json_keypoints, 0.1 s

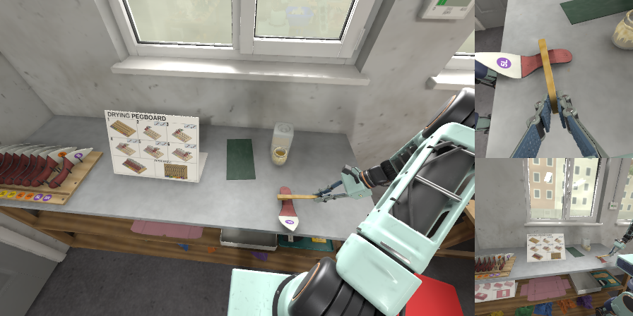R 439 -153 50, 3 62 -78, 99 7 9, 13. Base. Head 6 49. Camera -2 143 761, 66 7 -75, 10 -99 0
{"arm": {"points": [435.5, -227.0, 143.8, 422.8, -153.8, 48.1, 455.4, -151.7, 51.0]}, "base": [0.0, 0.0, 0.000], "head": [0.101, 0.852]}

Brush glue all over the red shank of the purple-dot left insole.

{"arm": {"points": [435.7, -235.4, 141.7, 425.0, -162.2, 46.1, 453.8, -160.4, 48.7]}, "base": [0.0, 0.1, 0.000], "head": [0.098, 0.850]}
